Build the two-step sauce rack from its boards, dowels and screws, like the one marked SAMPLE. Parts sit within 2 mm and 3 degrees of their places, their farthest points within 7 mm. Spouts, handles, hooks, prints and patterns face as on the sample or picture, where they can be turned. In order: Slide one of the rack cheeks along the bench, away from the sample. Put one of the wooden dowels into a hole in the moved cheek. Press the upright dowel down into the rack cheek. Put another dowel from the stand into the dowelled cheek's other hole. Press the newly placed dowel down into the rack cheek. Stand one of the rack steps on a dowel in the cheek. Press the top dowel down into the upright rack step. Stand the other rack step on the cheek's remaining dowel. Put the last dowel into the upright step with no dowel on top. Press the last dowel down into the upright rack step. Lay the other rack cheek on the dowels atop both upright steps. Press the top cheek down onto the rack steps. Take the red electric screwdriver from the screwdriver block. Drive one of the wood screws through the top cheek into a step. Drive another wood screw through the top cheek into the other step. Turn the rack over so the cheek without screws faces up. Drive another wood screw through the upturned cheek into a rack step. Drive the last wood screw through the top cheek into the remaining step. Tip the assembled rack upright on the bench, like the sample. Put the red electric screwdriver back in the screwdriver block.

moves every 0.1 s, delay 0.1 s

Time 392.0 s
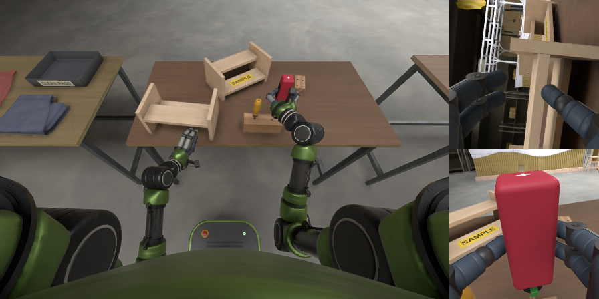C560 R561614381518515597598498482035t500478642i512530648m488530648e560655254 L471641347538497592501600503034t500526646i512475647m488475647e447650213 E500560

hold
hold
hold
R499499499
R499499499500501500500
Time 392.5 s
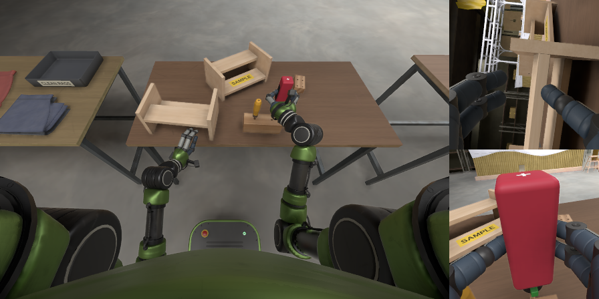C560 R561614381518515597598499482035t500478642i512530648m488530648e560655254 L471641347538497592501600503034t500526646i512475647m488475647e447650213 E500560

R499500499
R499502499500502500500
R499503499500502500500
R499504499500503500500t500533481i500468489
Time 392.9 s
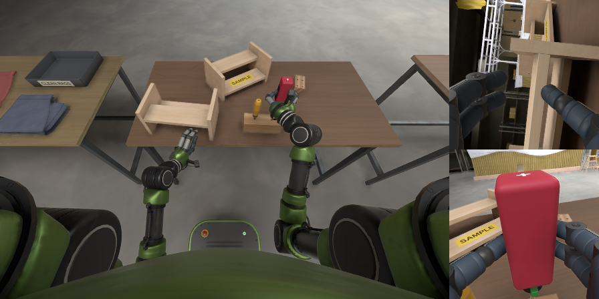C560 R561615382520515597598499480035t500478642i512530648m488530648e559655253 L471641347538497592501600503034t500526646i512475647m488475647e447650213 E500560

R499504499
R499506499
R499507499500501500500
R500508499
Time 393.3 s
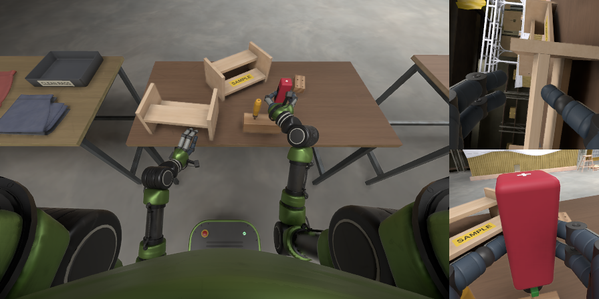C560 R561617382522515596598499478034t500478642i512530648m488530648e559655252 L471641347538497592501600503034t500526646i512475647m488475647e447650213 E500560

R500507499
R500505499
hold
hold
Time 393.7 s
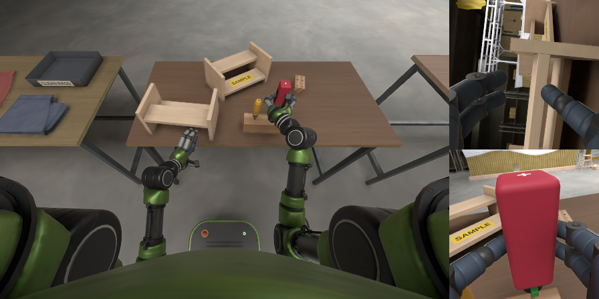C560 R561620382522515596597499478034t500478642i512530648m488530648e559655250 L471641347538497592501600503034t500526646i512475647m488475647e447650213 E500560

hold
R500502499
R500506499
R500514499
R499520498
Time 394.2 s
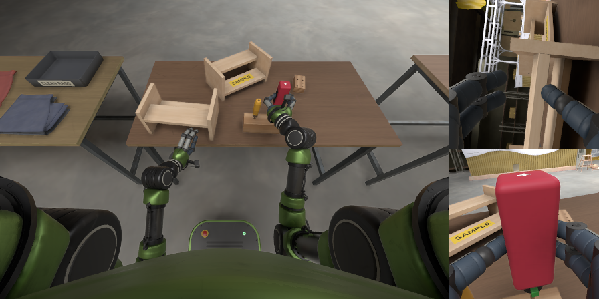C560 R561621382522515596597499478034t500478642i512530648m488530648e559655249 L471641347538497592501600503034t500526646i512475647m488475647e447650213 E500560

R499525498
R500527498
R500524499
R500519499
